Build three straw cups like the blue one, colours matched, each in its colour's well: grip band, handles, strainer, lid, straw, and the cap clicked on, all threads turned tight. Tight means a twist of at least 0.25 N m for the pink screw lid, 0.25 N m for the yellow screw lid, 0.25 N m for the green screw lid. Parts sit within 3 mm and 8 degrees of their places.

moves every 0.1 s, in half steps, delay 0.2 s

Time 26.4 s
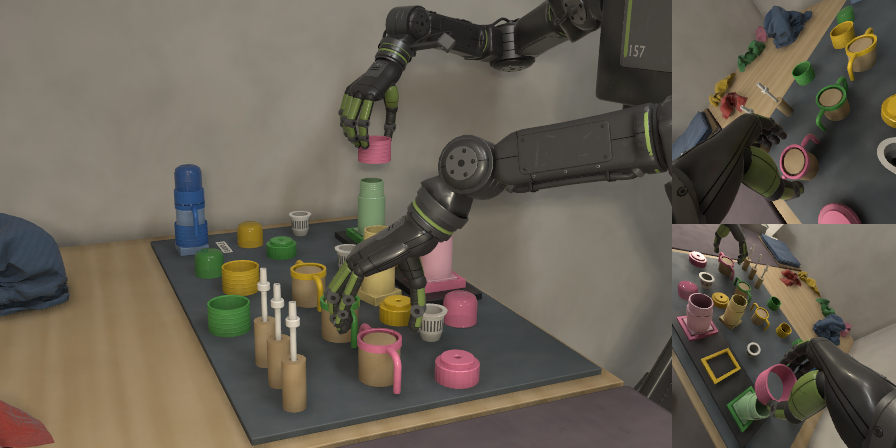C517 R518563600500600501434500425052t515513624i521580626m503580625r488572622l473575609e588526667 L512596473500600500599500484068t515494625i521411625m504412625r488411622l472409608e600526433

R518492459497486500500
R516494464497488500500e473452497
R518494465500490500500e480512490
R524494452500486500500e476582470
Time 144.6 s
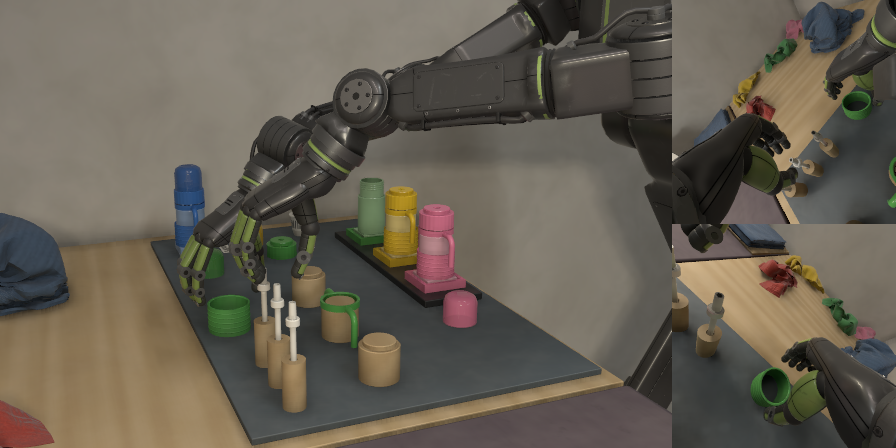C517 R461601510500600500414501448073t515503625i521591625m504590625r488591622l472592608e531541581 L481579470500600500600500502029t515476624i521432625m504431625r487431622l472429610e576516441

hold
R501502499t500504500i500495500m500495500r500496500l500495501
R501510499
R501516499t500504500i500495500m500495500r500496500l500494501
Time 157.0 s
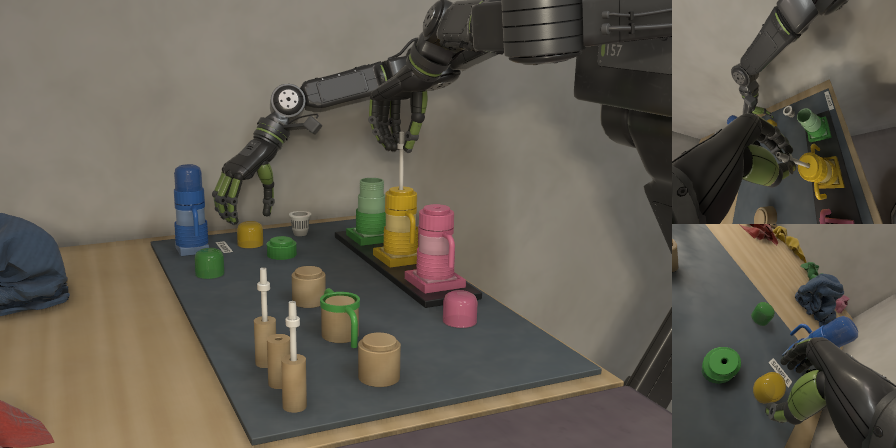C517 R458601609500600500424500435062t515509625i521585626m504585626r488587622l473584610e546533640 L526563579498600499566501425008t516465625i522441625m504445626r487449622l473446609e559508485

L503546497e513558506
L504534498e510538506
L503524500
L503514500m500506497
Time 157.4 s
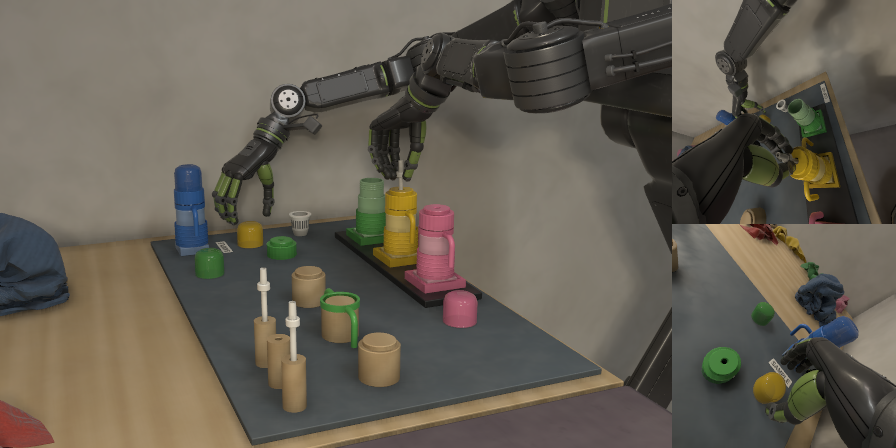C517 R458601609500600500424500435062t515509625i521585626m504585626r488587622l473584610e546533640 L526575579498600499566501424008t516465625i522441625m504445626r487449622l473446609e562522486

hold
hold
hold
R501512499t500504500i500495500m500495500r500496500l499502499 Lt500494498i499504499m500503499
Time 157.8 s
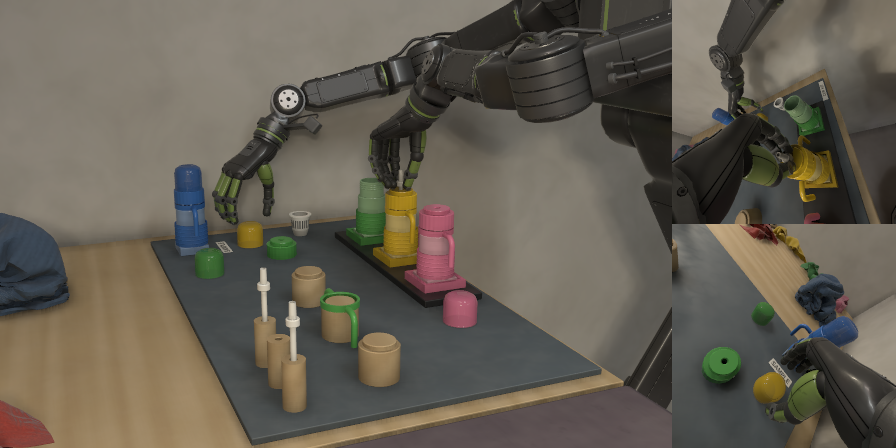C517 R458601609500600500424500435062t515509625i521585626m504585626r488587622l473584610e546533640 L526578579498600499566501424007t516465625i522441625m503445625r487449622l473446609e563524486

R501526499l499502499 L501496499t499500500i500501500m500500501
R503534497t500504500m500495500r500495500l499502499 L501494499t500502500i500498500m500498500r500498500l500498500
R501530499t500504500i500495500m500495500r500495500l499503498 L503490497t500504500i500496500m500496500r500495500l500495500
R501520499t500504500i500495500m500494500r500495500l499503498 L504474498t500509500i500490500m500490500r500489500l499487500
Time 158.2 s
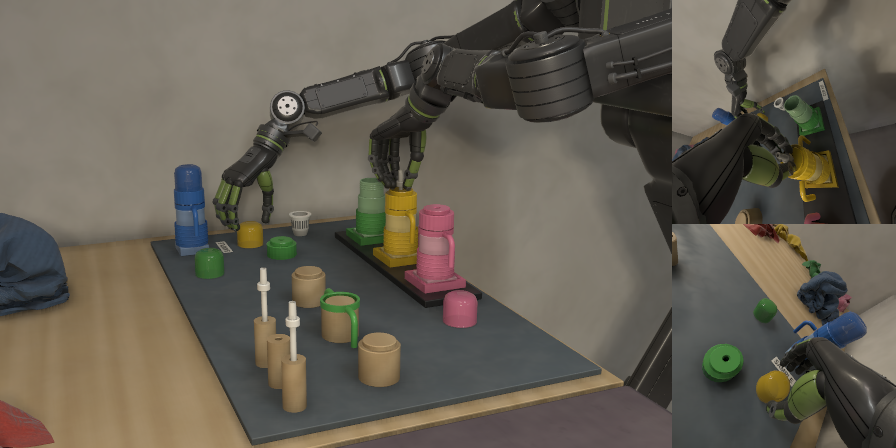C517 R458606609501600500424501435054t515512625i521581626m504580626r488583622l473583611e546535637 L526577579498600499566501425010t515467625i522440626m503444626r487449622l473446609e563524486

R503508500t500504500i500495500m500494500r500495500l499506498 L504458498t500507500m500489500r500484500l500490500
Rt500504500i500495500m499494500r500495500l499508498 L504452498t500504500i500496500r500488500l500492500
Rt500499500i500494500m500499500r500495500 L503454500r500494500l500494500
Rt500508499i500496499m500498499r500493500 L503472500t500499500i499501500m501500500l500496500
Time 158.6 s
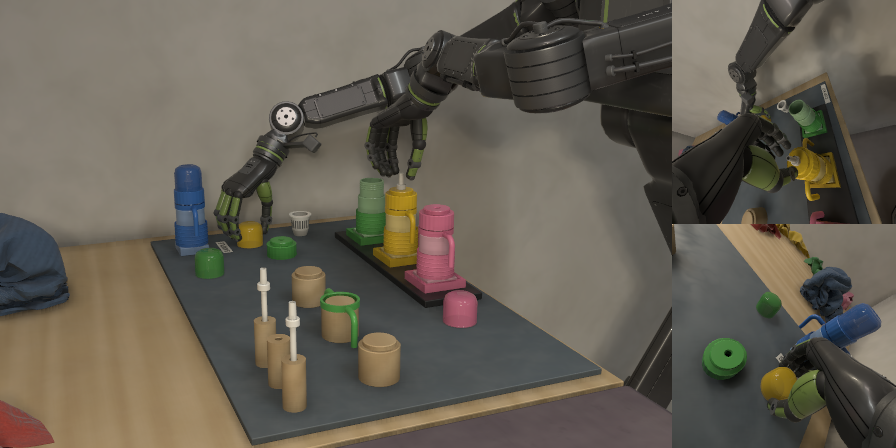C517 R458609609500600500424500435045t515515625i521576626m504575626r488577622l473584611e545537636 L526571579498600499566501425027t515474625i522431626m503434626r487435622l472435609e562521486

Rt502524495i500490498m500494498l500501500
Rt503538489i500484496m500490497l500499500
Rt503539487i499480495m500489496
Rt503538487i499477494m501486496r500497500l500498501
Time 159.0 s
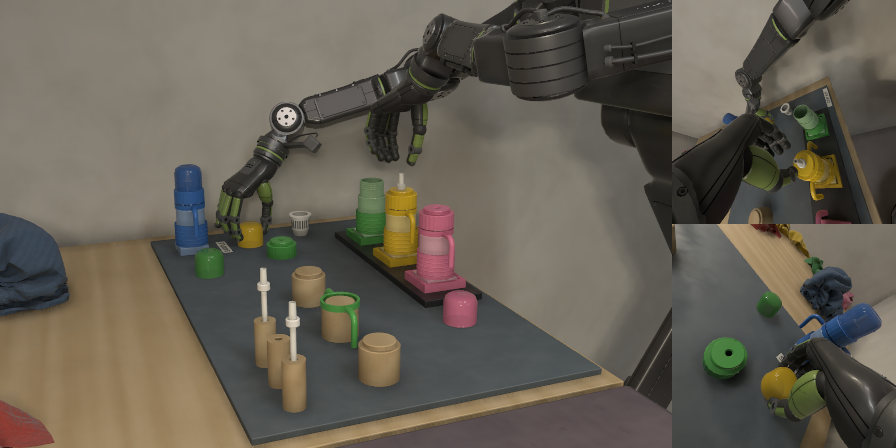C517 R458609609500600500424500435042t515518624i521574625m504574625r488570622l472590609e545537636 L526567579498600499566501425027t515474625i521432626m504433626r487432622l472430609e561518486

Rt502530491i499481495m501487496
R507486498499498501500t502525494i499483496m501488497 L499494489t500502500i500499500m500498500r500499500l500498500
R512466495l500501500 L493486469500496500500
R529446488500494500500t502526493 L485482441500490500500
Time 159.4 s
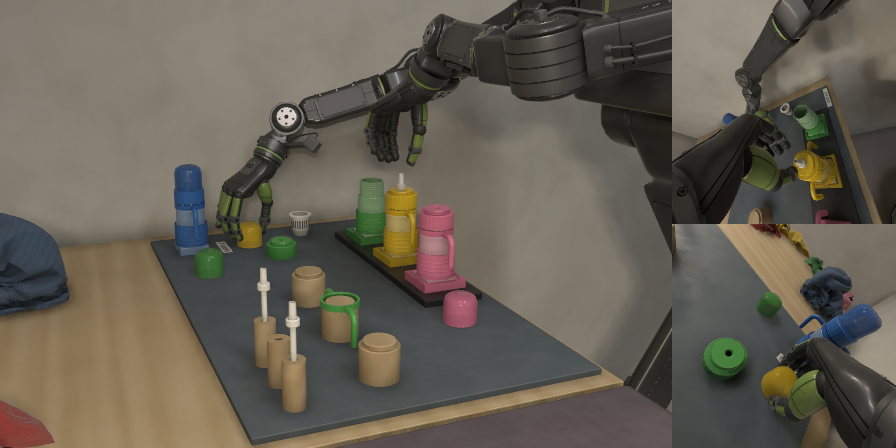C517 R458609609500600500424500434039t515520624i521574625m504574625r488567622l472588610e545537636 L526567579498600499566501424026t515474625i521432626m504433626r487432622l472430609e561518486

R551432479500490500500 L480488418501486501500e508502437
R569426471500486500500t502529492i500482496 L473494401501484501500e514506424
R579428466500484500500t502532490i500480495m500487496 L471498394500482500500e517504427
R580430464500482500500t502536488i499478494m500486496 L470500393499480499500
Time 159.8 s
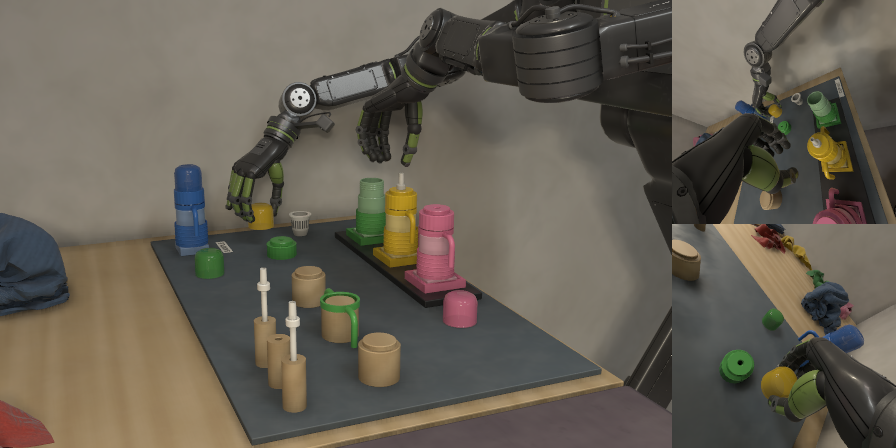C517 R466597606500600500428499430040t516519624i521574625m504573626r488566622l472588609e550532644 L521564565498600500571501430030t515476625i521431626m504431626r487431622l472429609e562517476

R580430464501480499500t503538487i498477494 L468502394501478499500
R582432466500480497500 L468502394500476500500
R583434464499480499500t503537487 L468504394500476500500
R584436463499480499500 L468506394500476500500
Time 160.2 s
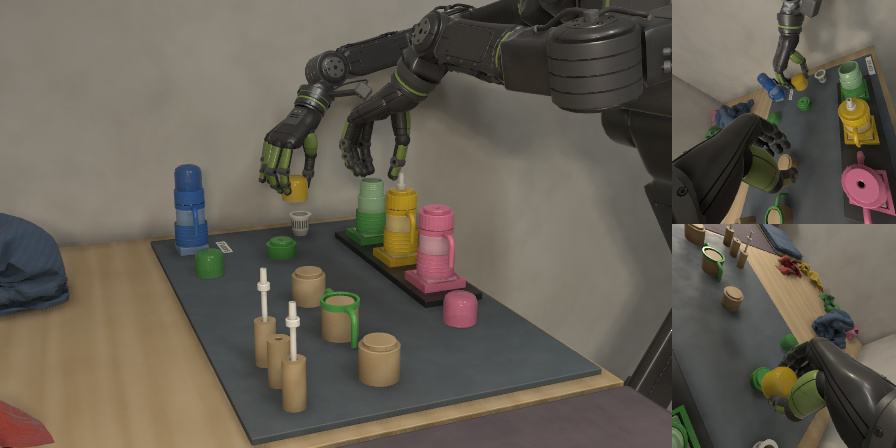C517 R483582598499600501439500421039t515520624i521574625m503573626r488566622l472588610e558519656 L514565542499600500582501442030t515476625i521431626m504431626r487431622l472429609e566518459

R586438464499480499500 L470508395500476500500
R586438464500480500500 L470506395500476500500
R586440461500482500500t502536487m502485495 L468508394500476500500
R588446461499482499500 L468510394500476500500
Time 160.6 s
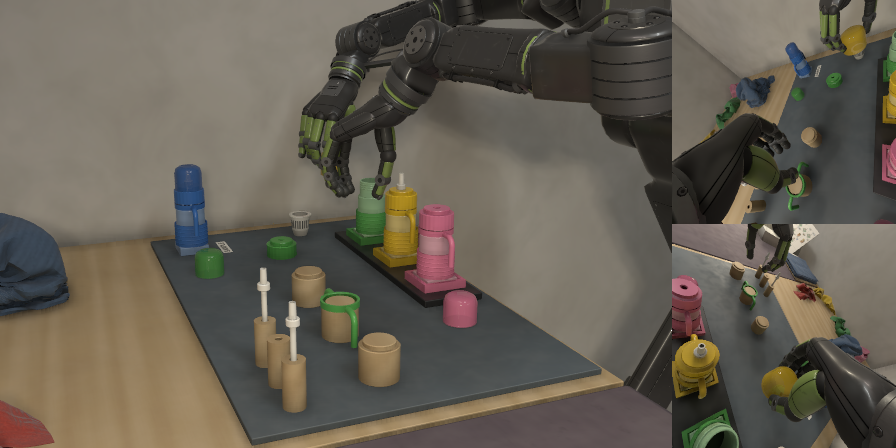C517 R501569591499600500451500413039t516520624i520574626m503573626r488566622l472588610e565505661 L506567519499600500591501458030t515476625i521431626m504431626r487431622l472429609e573518446

R588452461499482499500 L470510395500476500500
R580466464499486499500e519472503 L470510395500476500500
R566486471499490499500 L469510397500476500500
R544516480500494500500t502533489i500478494m501486495 L469512397500478500500
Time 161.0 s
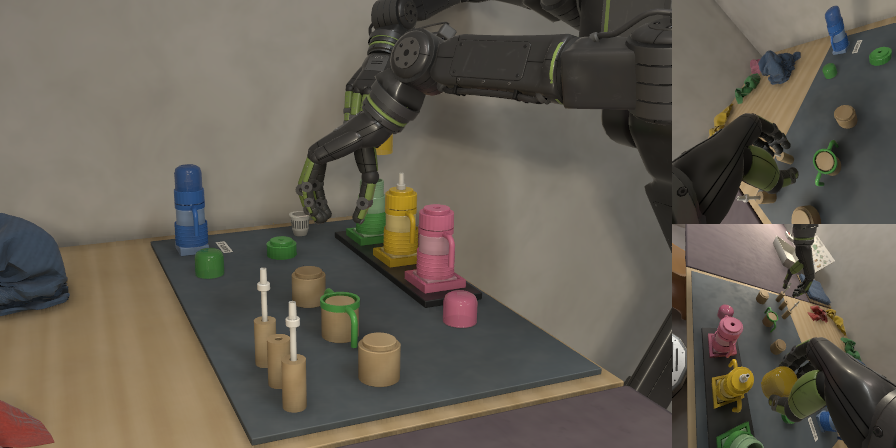C517 R520558582499600500464500407039t515520624i520574626m504574626r488566622l472588610e571492664 L499569495499600500597501476030t515476625i521431626m504431626r487431622l472429609e579517438

R521550492t501525494i500483496m501488497 L469514397500480500500
R505564497500498497500 L469518397500482500500
R501556499 L470520401500482500500
R501536499t501527493 L477520418500486500500
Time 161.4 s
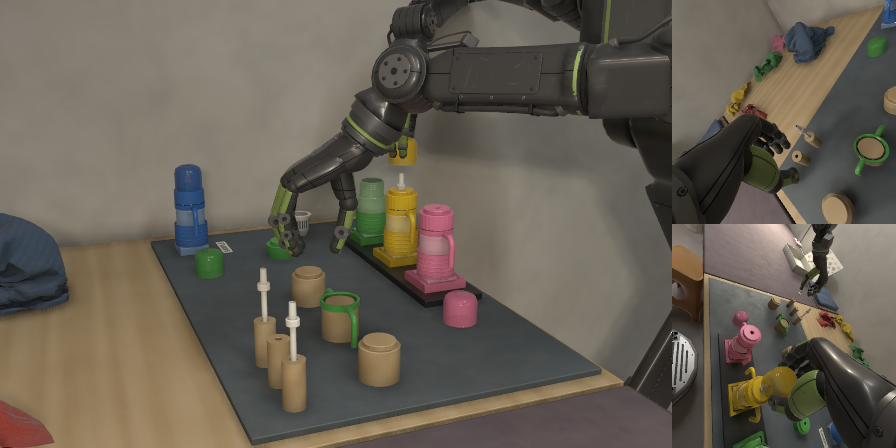C517 R528565579500600500467500406039t515520624i521574626m504574626r488566622l472588610e571492664 L491573473500600500600500492030t515476625i521431626m504431626r487431622l472429609e583518434

R503512500500500503500 L485520441499490501500
L492514466500494503500
hold
R503498500 L501498499
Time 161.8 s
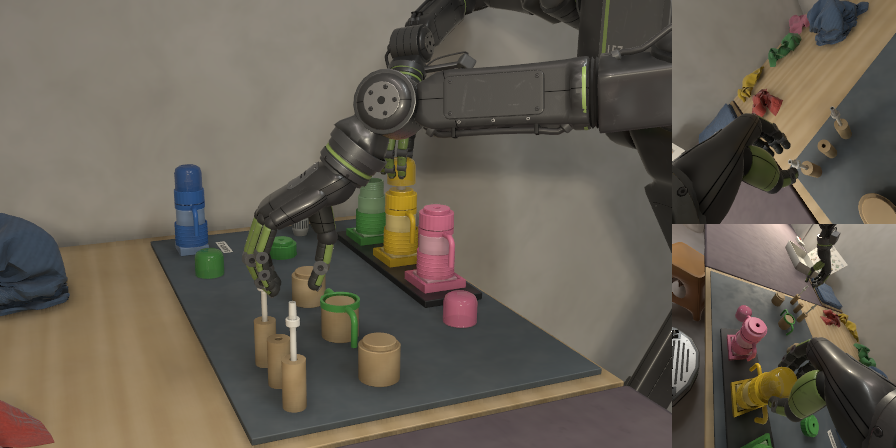C517 R527571579500600500468500405041t515518624i522574626m504573626r488566622l472588610e569496663 L486578456500600500600500502030t515476625i521431626m504431626r487431622l472429609e583519433

hold
hold
R501502499
R501504496501500501500
R503508497
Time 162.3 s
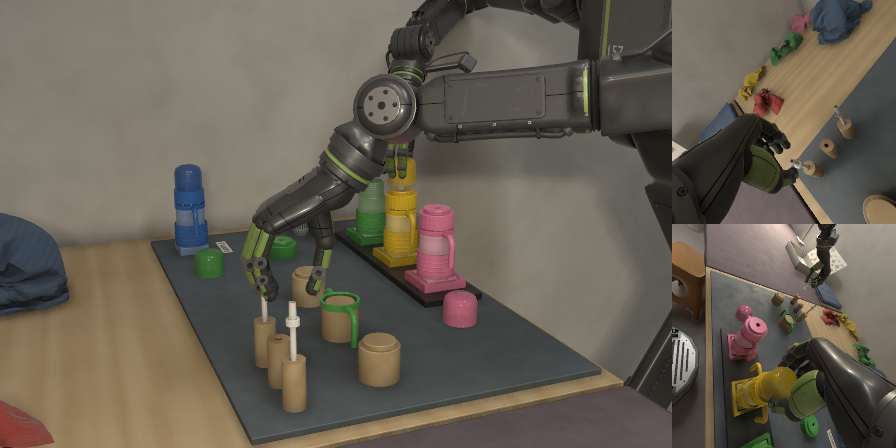C517 R527571579500600500468500405041t515518625i522574626m504574626r488566622l472588610e569496663 L486578456500600500600500502030t515476625i521431626m504431626r487431622l472429609e583519433

R501512499
R503514500
R503512500
R503512500
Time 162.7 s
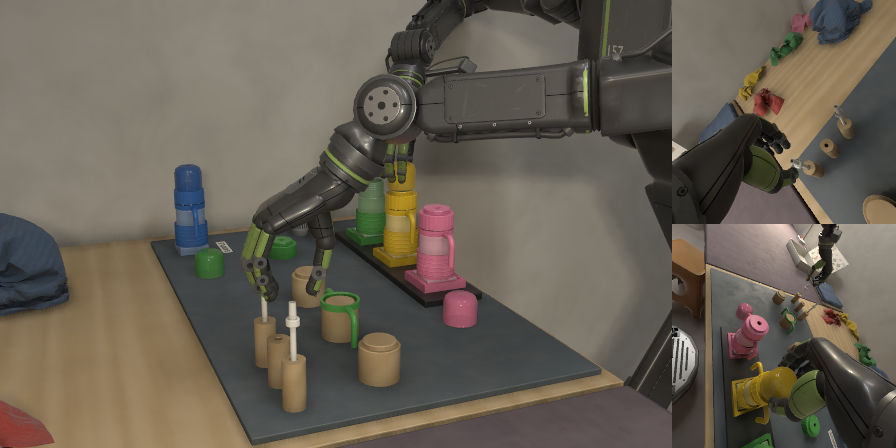C517 R527574579499600500468500405041t515518625i522574626m504574626r488566622l472588610e568498663 L486578456500600500600500502030t515476625i521431626m504431626r487431622l472429609e583519433

R504514498t503529492
R503520500t503533491i499482496m500488496
R501526501t504537489i499480495m500487496 L501500499
R501528501t504541486i499478494
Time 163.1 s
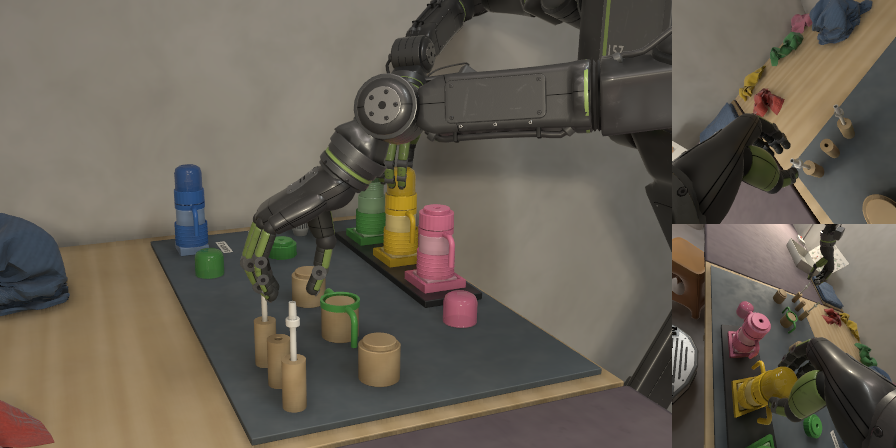C517 R527576578499600500468499405041t515517624i522573625m504573626r488566622l472588610e568499663 L486578456499600500600501502030t515476625i521431626m504431626r487431622l472429609e583519434

R503530503
R503530503i498479494
R503524503
R503508503
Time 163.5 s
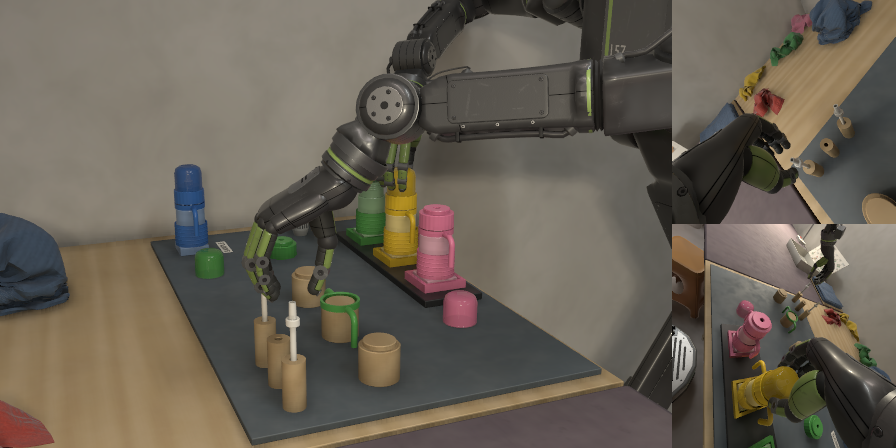C517 R527577578498600500468499405040t514517624i522572625m503572625r488566622l472588610e568500663 L486578456499600500600501502030t515476625i521431626m504431626r487431622l472429609e583520434

R500494503
R500492503
hold
hold
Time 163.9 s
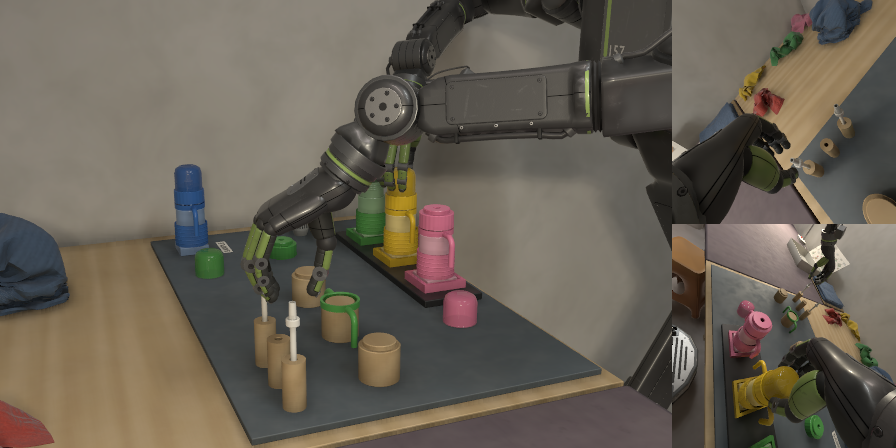C517 R527577578499600500468500405041t514518624i522573625m503573625r488566622l472588610e568500663 L486579456500600500600500502030t515476625i521431626m504431626r487431622l472429609e583520434

R506496500
hold
hold
Rt504532491i499482496m501489497
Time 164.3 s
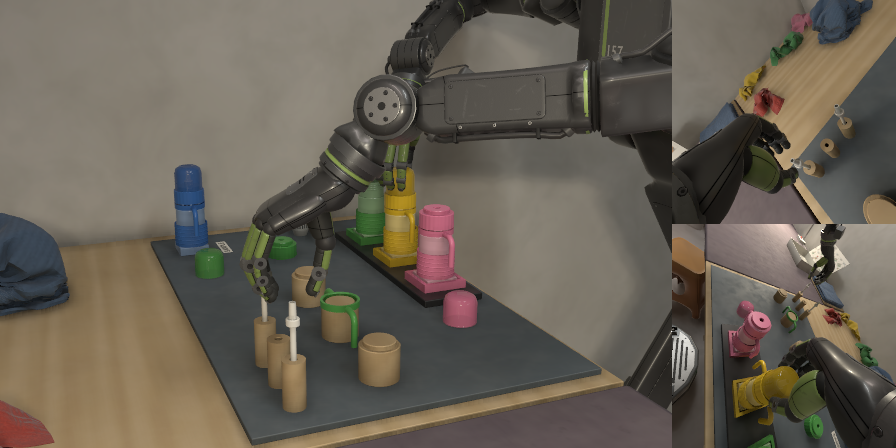C517 R527577578499600500468500405041t514518624i522573625m503573626r488566622l472588610e568499663 L486578456500600500600500502030t515476625i521431626m504431626r487431622l472429609e584519433

R503494500t501513498i500493499m500496499
R503492500t500499500i500501500m500501500r500501500
R503488500t500497500i500503500m500503500r500503500l500503499
R503472500t500496500i499505500m500505500r500506500l500505498
R503456497t501486499i499515499m501514499r500519500l500509497
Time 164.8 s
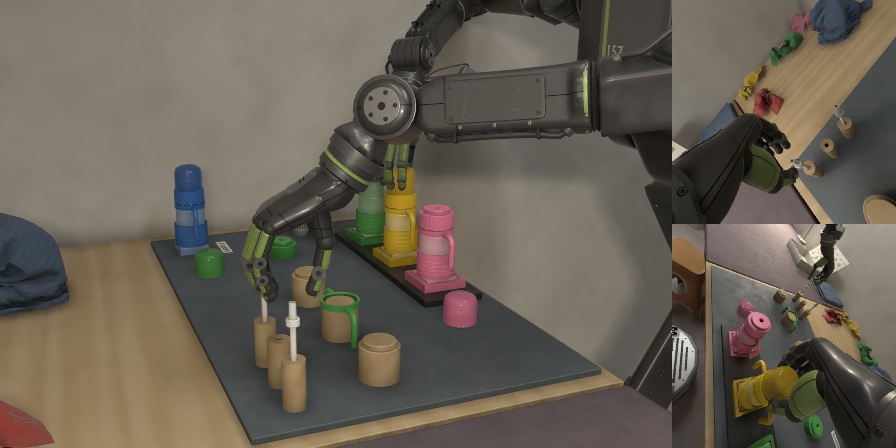C517 R527576579499600500468500405044t514516625i522575626m503575626r488567622l472588609e568499663 L486578456500600500600500502030t515476625i521431626m504431626r487431622l472429609e583519433

R499448486500502500500t501488500i499514500r500516500l500511495
R494452471500504500500t501493500i500508500r500513500l499507497
R484470443500506500500i500501500m500502500r500506499l499502499
R474490418500508500500t500501500l500497501e435622458
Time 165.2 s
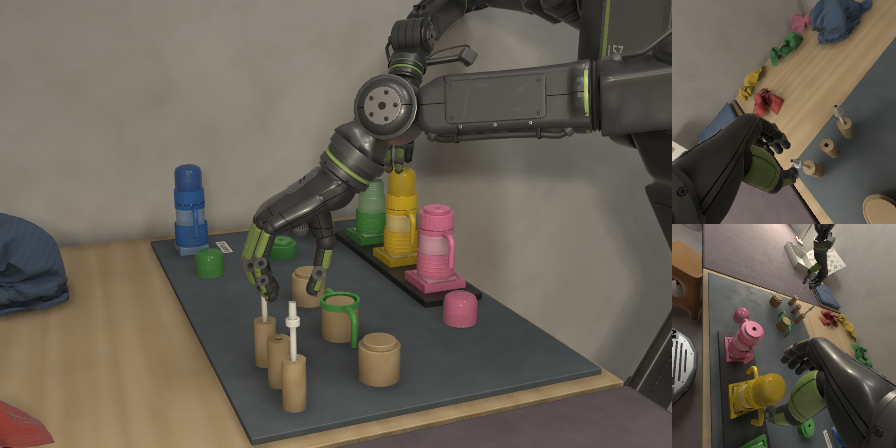C517 R527567577499600500467500406070t515504624i521590625m504588625r488584622l473597606e569496663 L486578456500600500600500502030t515476625i521431626m504431626r487431622l472429609e583519433

R468506404500510500500i500499500l500495502e422632431
R466516400500512500500t500501500l500496502
R469524400500514500500
R472528402500514500500
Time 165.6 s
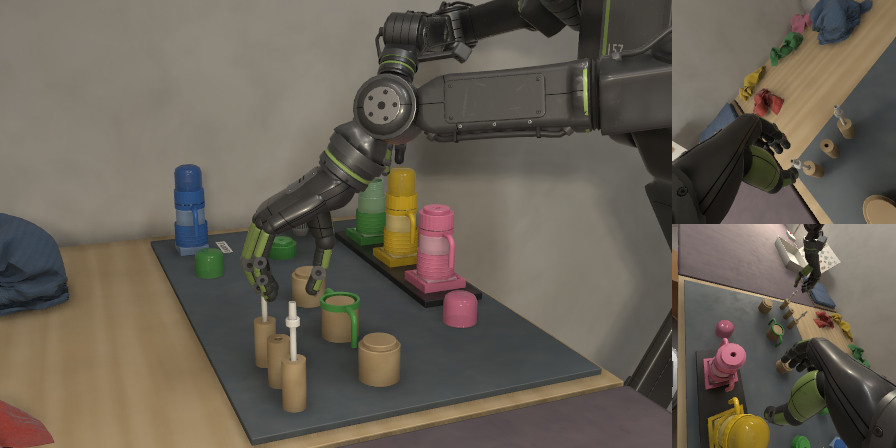C517 R520566559500600500460500408070t515504624i521589625m504589625r488589621l473591609e557518655 L486578456500600500600500502030t515476625i521431626m504431626r487431622l472429609e583519434

R473532404499512501500
R472534405500512503500
R471538407500514503500
R471542410499514501500
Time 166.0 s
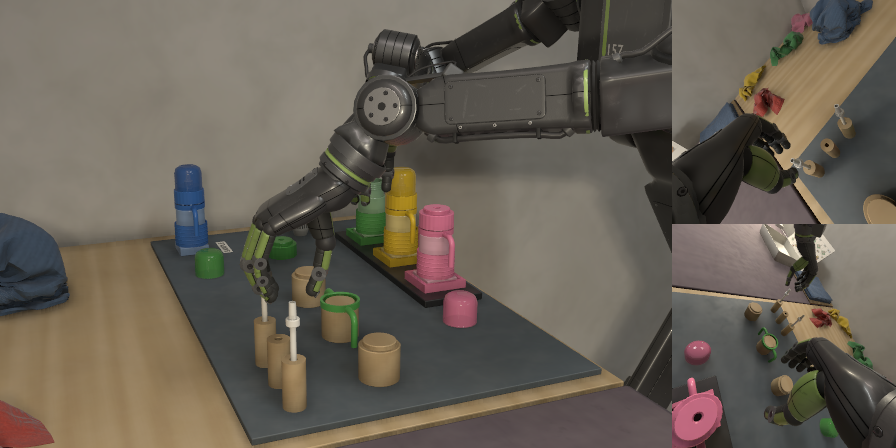C517 R513573538500600500451500413070t515505624i521589625m504589625r488589621l473590609e544537634 L486578456500600500600500502030t515476625i521431626m504431626r487431622l472429609e584519433

R472548411499512501500
R472550414499512501500
R474556421499510501500
R478560432499508501500
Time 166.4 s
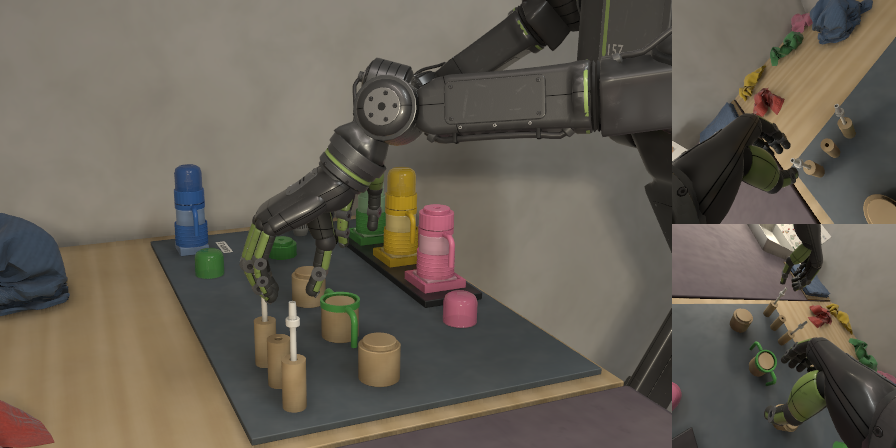C517 R505584515500600500441500419069t515505624i521589625m504589625r488589621l473590609e539549608 L486578456500600500600500502030t515476625i521431626m504431626r487431622l472429609e584519433

R486554455499506501500
R493542478499504501500
R498524496
hold
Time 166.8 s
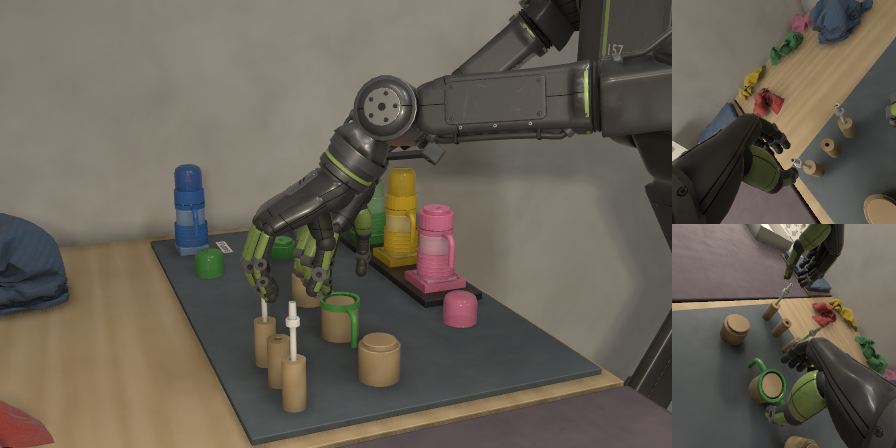C517 R501595504500600500438501422069t515505624i521589625m504589625r488589621l473590609e539552597 L486579455500600500600500502030t515476625i521431626m504431626r487431622l472429609e584519433

hold
R501498501
hold
hold
R499506501t500505500i500495500m500495500r500495500l500494500
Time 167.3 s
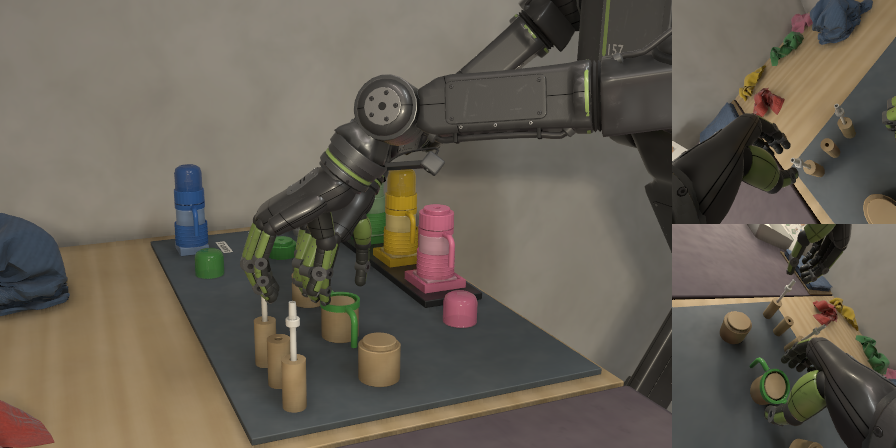C517 R501597504500600500437500422069t515505624i521589625m504589625r488589621l473590609e540553596 L486578456499600500600501502030t515476625i521431626m504431626r487431622l472429609e584519433

R499514501
R500520503t500505500i500495500m500495500r500495500l500495500
R501518501t500505500i500495500m500495500r500495500l500495500
R501510501i500495500m500495500r500495500l500494500
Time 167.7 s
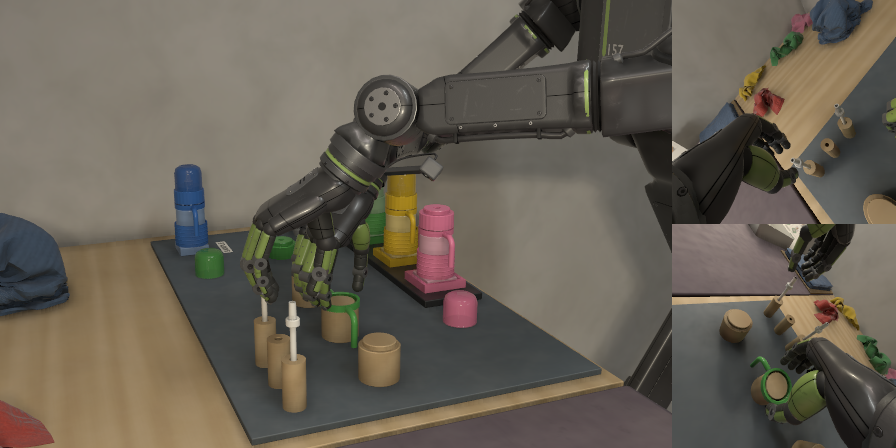C517 R501599504500600500437500422061t515509624i521584625m504585625r488584621l473584609e541554596 L486578456500600500600500502030t515476625i521431626m504431626r487431622l472429609e584519433

R501504501t500504500i500495500m500495500r500495500l500495500
Rt500504500i500495500m500495500r500495500l500495500
Rt500499500i499500500m500495500r500495500l500494500
Rt500501500i500499500m501500500r500496500l500498500
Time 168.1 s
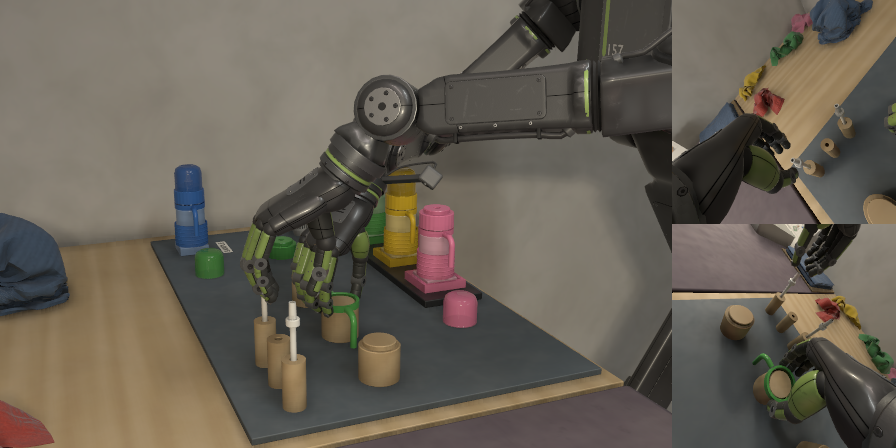C517 R501601504500600500437500422051t515513624i521579626m504578625r488578621l473577609e542555595 L486578456499600500600500502030t515476625i521431626m504431626r487431622l472429609e584519433

Rt501509499i500496499m500500499
Rt501516498i500493499m500498499
Rt501519498i500491499m500496499
Rt501517498i500490499m500495499
Rt501517498i500488499m500493499r500498500l500498500
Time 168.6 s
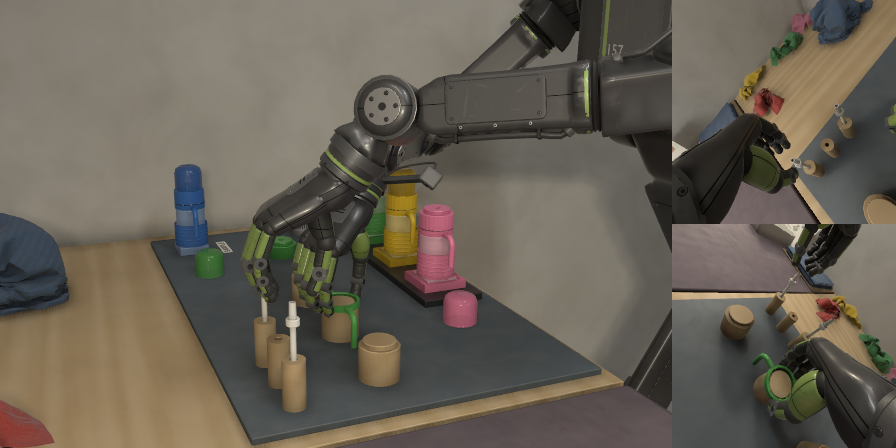C517 R501601504500600500437500422049t515515624i521579625m504578625r488574621l473575609e542555595 L486578456500600500600500502030t515476625i521431626m504431626r487431622l472429609e584519433

R501486501
R501466501
R502444504
R505430512e478474513
R508426534
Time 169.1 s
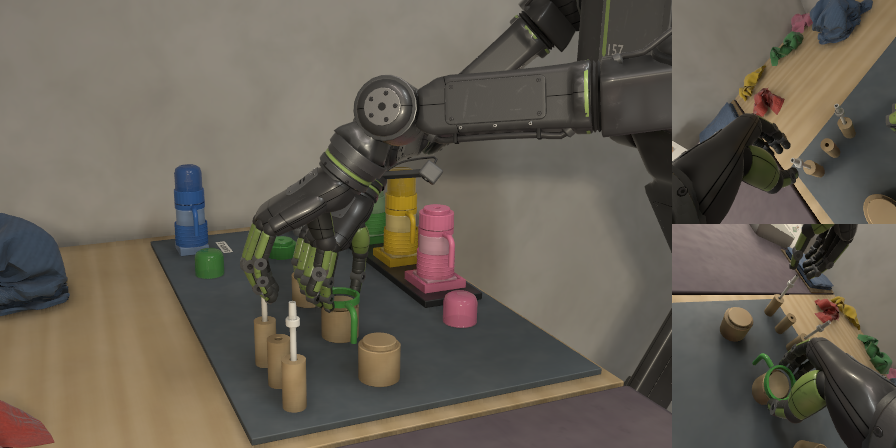C517 R501598504500600500437500422048t515515624i521578626m504577625r488572621l473573609e541554596 L486578456500600500600500502030t515476625i521431626m504431626r487431622l472429609e584519433

R511430563
R513436581
R515444591
R515450597
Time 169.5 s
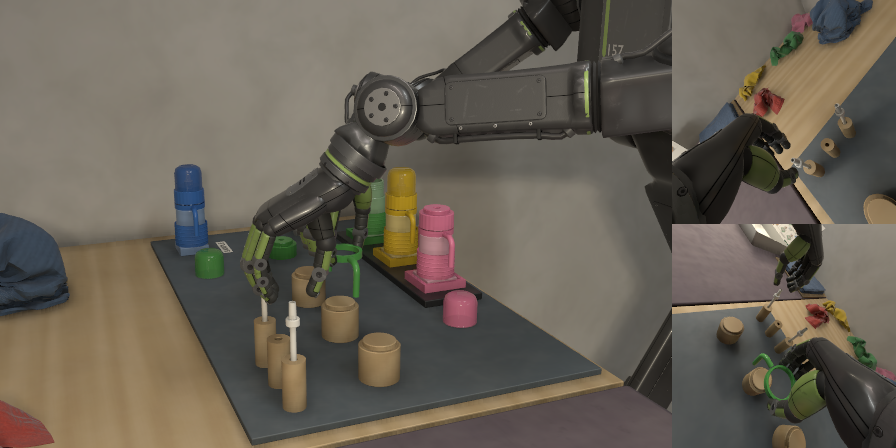C517 R502583511499600500437499422048t515515624i521578626m504577625r488572621l473573609e538549604 L486579455500600500600500502030t515476625i521431626m504431626r487431622l472429609e584519433

R515454597
R515458597
R516458600
R517460601
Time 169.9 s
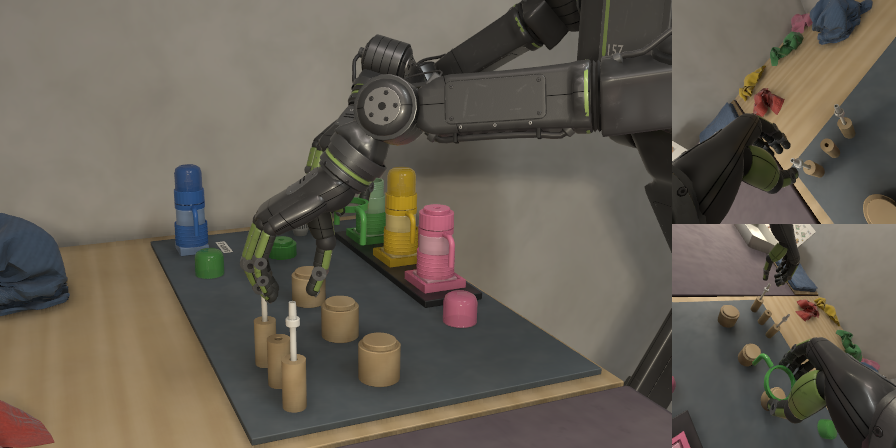C517 R505572532499600500437499422048t515515624i521578626m504577625r488572621l473573609e540542623 L486578456499600500600500502030t515476625i521431626m504431626r487431622l472429609e584519433

R516464600
R516468600
R516470603
R517472601
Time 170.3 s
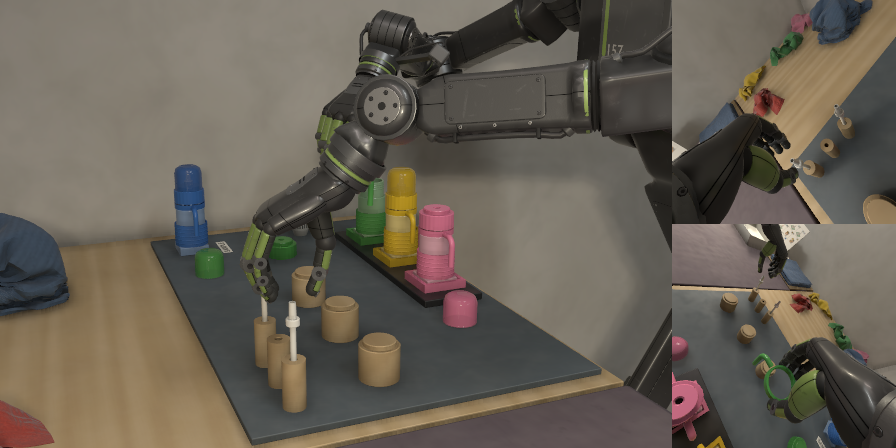C517 R508564554499600500437499422048t515515624i521578626m504577625r488572621l473573609e549531644 L486578456500600500600500502030t515476625i521431626m504431626r487431622l472429609e584519433

R516474603
R517478604
R517482604e578344521
R516490603500500500500
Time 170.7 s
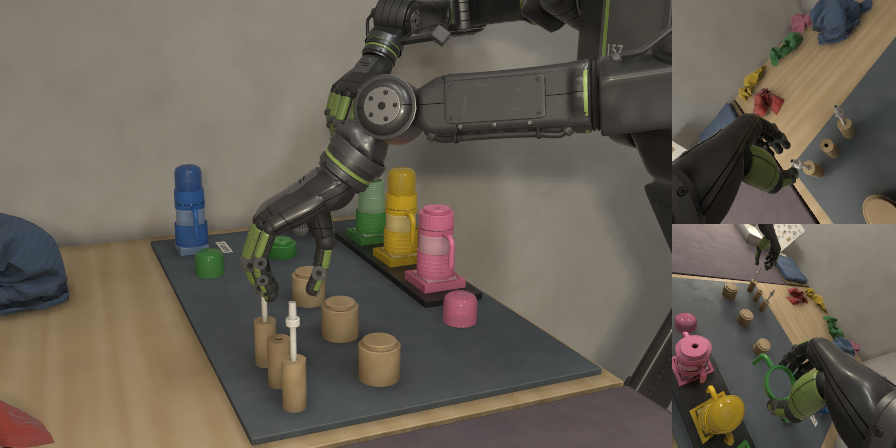C517 R511558576500600500438500422048t515515624i521578626m504577625r488572621l473573609e565504661 L486578456500600500600500502030t515476625i521431626m504431626r487431622l472429609e584519433

R513500605
R514520593
R511540566
R506560538
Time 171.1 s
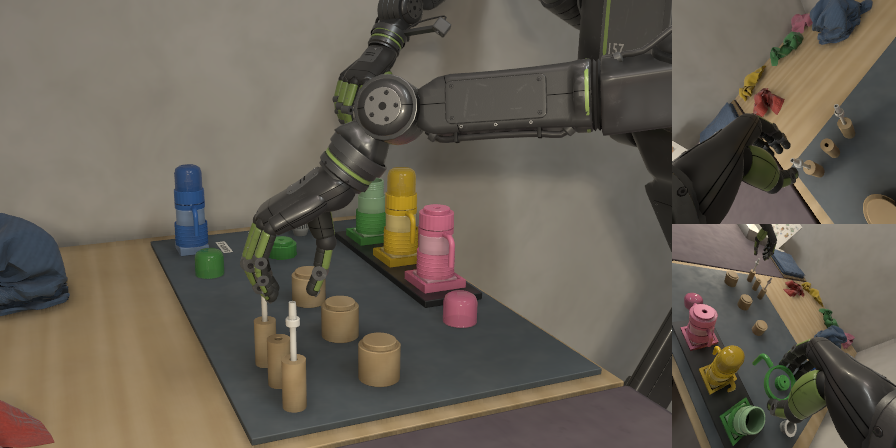C517 R514557599500600500438500422048t515515624i521578626m504577625r488572621l473573609e581477664 L486578456500600500600500502030t515476625i521431626m504431626r487431622l472429609e583519434

R504580514
R504580501
R503560497
R503534500
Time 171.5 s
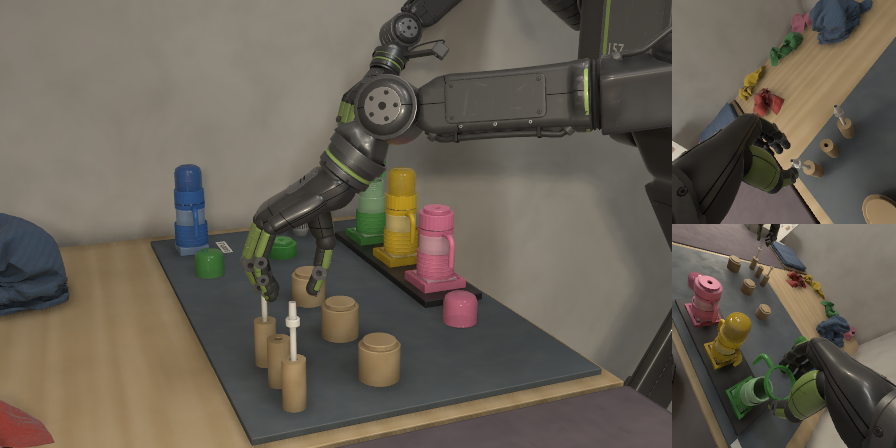C517 R516570609500600499438500422048t515515624i521578626m504577625r488572621l473573609e581480665 L486578456500600500600500502030t515476625i521431626m504431626r487431622l472429609e583519434

R503512500
hold
hold
hold
